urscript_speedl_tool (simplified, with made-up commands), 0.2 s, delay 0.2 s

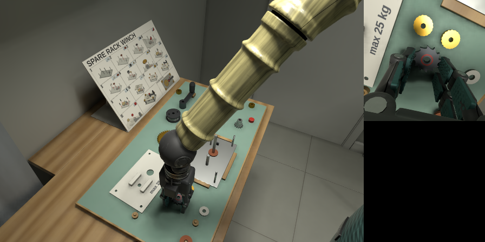R -1 663 365, 0 100 0, 93 1 -36, 41. Camera 701, 1 69 72, 100 -2 0

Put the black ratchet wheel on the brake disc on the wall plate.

speedl(in_tool([0.004, 0.003, -0.054, 0.00, 0.00, 0.00]), a=5)
rq_move(185)
